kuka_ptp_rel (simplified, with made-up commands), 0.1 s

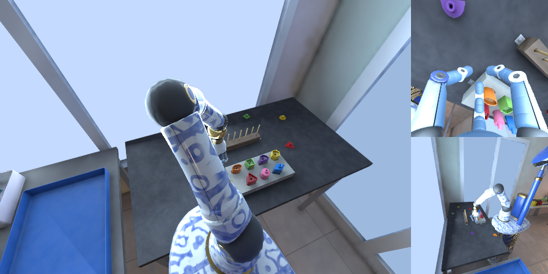R joints -20 38 -50 125 47 40 26, 403 -137 106, -1 0 -100, 2 -100 0, 30, tips 0 -23 146, 20 12 146, -20 11 146. Torso joints 580. Base. Camera 10 116 802, 59 -30 -75, -45 -89 0

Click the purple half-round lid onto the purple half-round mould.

PTP_REL {A1 -3.39, A2 2.26, A3 0.05, A4 -1.69, A5 1.61, A6 0.78, A7 4.85}
GRIP(29.9)
